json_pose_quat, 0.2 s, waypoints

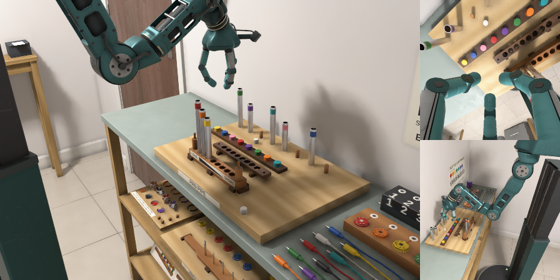R 482 -108 221, -1 -1 -100, -99 -11 1, 32, tips 0 -24 152, 21 12 152, -21 12 152. Base. Camera -360 -800 573, 67 60 -44, 65 -76 -5
{"arm": {"position": [0.482, -0.108, 0.221], "rotation": [0.006, 0.746, -0.666, -0.001], "gripper": 0.032, "thumb": [0.000, -0.024, 0.152], "index": [0.021, 0.012, 0.152], "middle": [-0.021, 0.012, 0.152]}, "base": [0.000, 0.000, 0.000]}

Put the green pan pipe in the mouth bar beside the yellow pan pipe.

{"arm": {"position": [0.536, -0.092, 0.209], "rotation": [0.000, 0.732, -0.682, 0.002], "thumb": [0.000, -0.023, 0.152], "index": [0.021, 0.013, 0.151], "middle": [-0.021, 0.012, 0.151]}}
